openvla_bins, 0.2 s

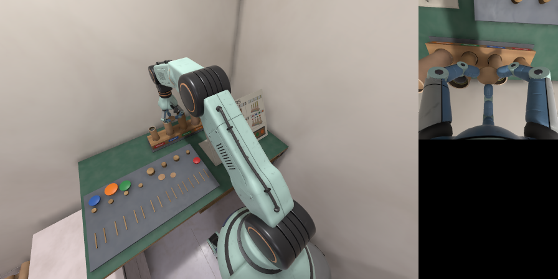R -208 -117 779, -1 64 77, -99 8 -7, 34, tips 0 -25 132, 22 13 132, -21 13 133. Base. Camera 700, 0 -63 -77

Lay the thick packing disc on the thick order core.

145 104 143 129 131 132 35 128 128 128 128 128 128 128 128 128 128 128 128
